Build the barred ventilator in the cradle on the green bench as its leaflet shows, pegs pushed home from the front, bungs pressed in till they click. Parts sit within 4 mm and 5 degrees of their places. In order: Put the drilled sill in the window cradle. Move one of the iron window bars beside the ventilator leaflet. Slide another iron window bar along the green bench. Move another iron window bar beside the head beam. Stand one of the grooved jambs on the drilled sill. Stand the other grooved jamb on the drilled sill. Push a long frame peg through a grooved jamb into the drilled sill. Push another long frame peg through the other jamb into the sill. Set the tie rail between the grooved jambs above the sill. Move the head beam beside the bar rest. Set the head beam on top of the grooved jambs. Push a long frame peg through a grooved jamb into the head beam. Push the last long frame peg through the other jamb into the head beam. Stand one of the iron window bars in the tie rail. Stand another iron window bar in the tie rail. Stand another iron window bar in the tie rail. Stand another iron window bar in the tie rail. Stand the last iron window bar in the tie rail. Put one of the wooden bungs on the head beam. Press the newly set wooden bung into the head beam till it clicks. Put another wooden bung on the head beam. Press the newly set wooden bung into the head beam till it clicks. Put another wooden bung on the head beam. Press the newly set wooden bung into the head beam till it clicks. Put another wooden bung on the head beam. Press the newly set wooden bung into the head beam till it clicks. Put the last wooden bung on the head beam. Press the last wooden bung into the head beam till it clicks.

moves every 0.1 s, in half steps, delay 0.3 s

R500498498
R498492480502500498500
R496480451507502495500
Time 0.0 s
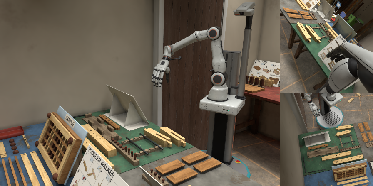C516 R549632787501600500446500416137t521485675i530648677m506649678r482650673l460647646e644528771

R495470425511502493500
R493462408513502494500
R494460403513502494500
R494460403511502493500
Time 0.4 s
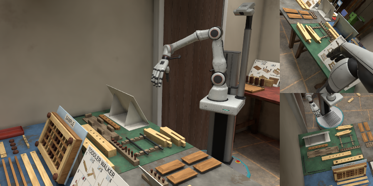C516 R548630781504600503445505416137t521484675i530648677m506649678r482650673l460647646e646527769

R495462405511504495500
R495462405511504495500
R496462403511504495500
R495464405509502495500
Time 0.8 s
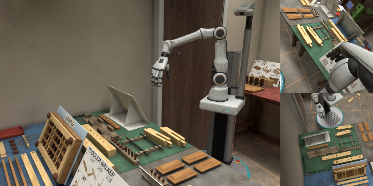C516 R546622761510599514445517418137t521484675i530648677m506649678r482650673l460647646e652526765

R498466403509502495500
R500468403511504495500
R501468407510504497500
R499468407510504497500
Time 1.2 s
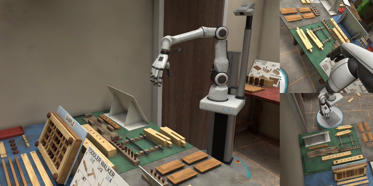C516 R545614740515596523444528422137t521484675i530648677m506649678r482650673l460647646e652526763

R500474421508504497500
R502480438506502499500
R503486462502502500500
hold
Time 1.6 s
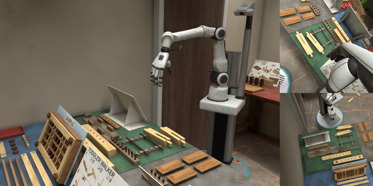C516 R545607720519593532442537427137t521484675i530649677m506649678r482650673l460647646e647527760

R502498500498500500500
hold
hold
hold
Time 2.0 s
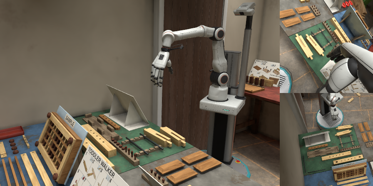C516 R545604713520592534441539429137t521484675i530649677m506649678r482650673l460647646e644528757

hold
R502498502
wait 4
Ri501500500m501500500r500485502l500497502
Ri503500500m502500500r501441491l502469509
Ri503500500m503500500r502418458l509424494
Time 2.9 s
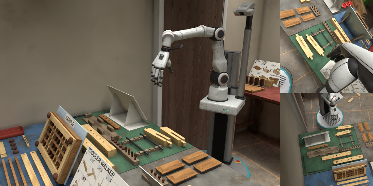C516 R545604713520592534441539429137t521484675i530649677m506649678r482650673l460647646e644528757

Rr503434425l510416453
Rr502473443l505453435
Rr501495475l502490452
Rl500501485
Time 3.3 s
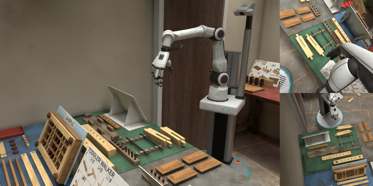C516 R545604713520592534441539429137t521484675i533648677m508649678r484570642l467583647e644528757

Rr501500497l501500497
Rr501500497l501500497 B500500495
Rr500500497l501500497 B500500484
Rr500500497l500500498 B500500469
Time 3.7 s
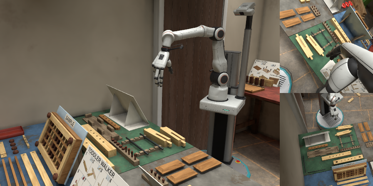C516 R545604713520592534441539429137t521484675i533648677m509649678r485556600l470555588e644528757

Rr500500497 B500500454
B500500442
Rr500501498 B500500435
B500500432
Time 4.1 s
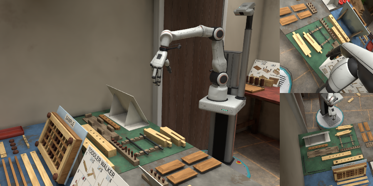C516 R541604722522592533437539433137t521484675i533648677m509649678r486556596l470555585e643528758

B500500430
B500500436
B500500446
B500500456
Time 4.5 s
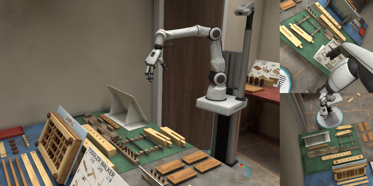C516 R532604751529592527423539449137t521484675i533648677m509649678r486557594l470555585e639528765

B500500471
B500500486
B504498497
B512494501
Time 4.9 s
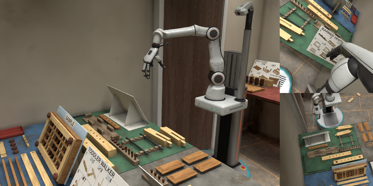C516 R530604768532592522417539459137t521484675i533648677m509649678r486557594l470555585e638528768

B521489501
B529484501
B537480500
B543477500
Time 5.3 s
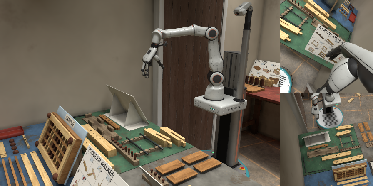C516 R527604770532592522417538460137t521484675i533648677m509649678r486557594l470555585e636528768

B549474500
B553471500
B557469500
R500500502 B560468500
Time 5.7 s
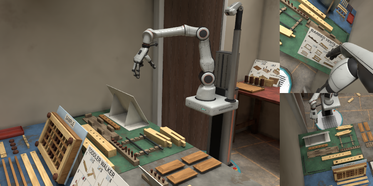C516 R507604768532592522417538460137t521484675i533648677m509649678r486557594l470555585e618528767

B560468500
B559468500
B555470500
B552472500
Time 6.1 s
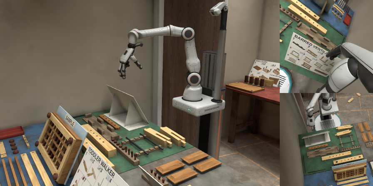C516 R479604766532592522417538460137t521484675i533648677m509649678r486557594l470555585e591528765

B548474499
B542477499
B535481500
B527486500
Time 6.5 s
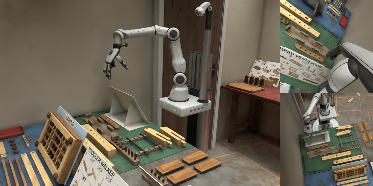C516 R451605764532592522417539460137t521484675i533648677m509649678r486557594l470555585e562528762

B518491500
B509495500
hold
hold
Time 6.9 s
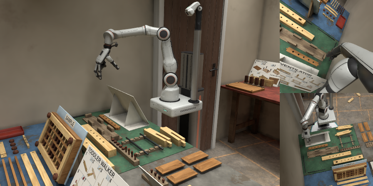C516 R435605763532592522417539460137t521484675i533648677m509649678r486557594l470555585e544528761

hold
hold
hold
hold
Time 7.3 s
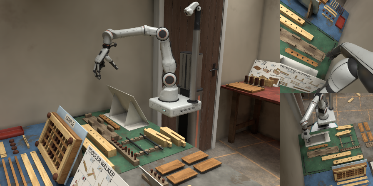C516 R434604763532592522417539460137t521484675i533648677m509649678r486557594l470555585e542528761

R500512468498500502500t500503501i501494501m500497500
R496526435498498504500t500508501i501489501m500492500
R494536415t500512501i500486500m500488500
R495540407498498504500t500511500i500489500m500488500
R496542403495498505500t500511500i500489500m500488500
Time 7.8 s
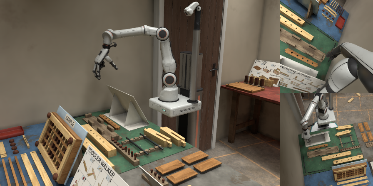C516 R434605760532592521417538460137t521485675i533646678m509648678r486557594l470555585e542528760

R494540405495498507500t500512500i500488500m500488500
R494542403495498505500t500513500i500488500m500488500
R495540405493498505500t500512500i500489500m500488500
R497540405493498507500t500511500i500495500m500489500
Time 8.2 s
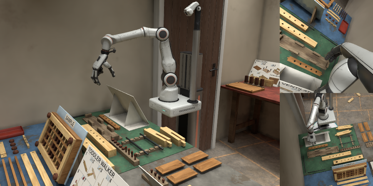C516 R432615738529593521416535458105t522502677i534627678m509631678r486557594l470555585e539528757

R497540407493498507500t500503500i500496500m500495500
R495542405493498507500t500503500m500497500
R495542405495498507500l500500499
R497540405495498507500t500510499i500495499m500494499r500500497l500501497
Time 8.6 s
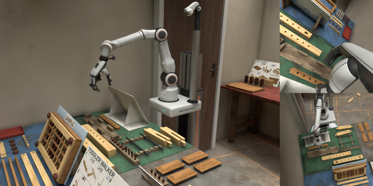C516 R430623719526595519416532456079t522516677i534615678m509617678r486557594l470555585e536529754

R498542403493498507500t500501500i500499500m500499500r499500500l500501500
R497542405493498507500t500499500i500502500r500500501l500500501
R497540405493498507500
R497540405493498507500
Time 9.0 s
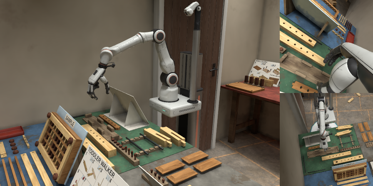C516 R429633698522596518416528454070t522521676i534611678m509612678r486557593l470555584e530531748

R499542405493500507500
R499542407493498509500
R499544405491498509500
R499544407491498507500
